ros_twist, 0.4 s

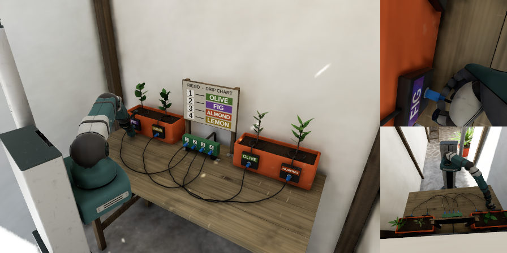R 559 630 54, 40 87 -30, 9 -37 -93, 2, tips 18 33 107, 19 57 109, 6 43 71. Base. Camera -192 -731 847, 61 64 -46, 72 -70 -1

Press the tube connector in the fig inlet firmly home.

twist: {linear: {x: 0.014, y: 0.003, z: -0.001}, angular: {x: 0.00, y: 0.00, z: 0.00}}
gripper: {position: 0.000}
thumb: {thumb_x: 0.001, thumb_y: 0.004, thumb_z: -0.003}
index: {index_x: 0.001, index_y: -0.007, index_z: -0.003}
middle: {middle_x: 0.000, middle_y: 0.000, middle_z: -0.009}
cmd_vel: {linear: {x: 0.000, y: 0.000}, angular: {z: 0.000}}
